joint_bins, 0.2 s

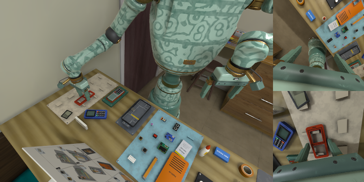R joints -24 23 41 88 74 -100 28, 158 -544 843, 9 13 -99, -60 -78 -16, 59. L joints 94 23 -107 116 111 -88 119, 343 60 1086, 0 0 -100, 0 -100 0, 110. Torso joints 490. Base. Camera 709 -303 1483, -69 7 -72, 3 100 7

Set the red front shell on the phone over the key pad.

128 128 128 128 128 128 128 114 128 128 128 128 128 128 128 255 128 128 128 128
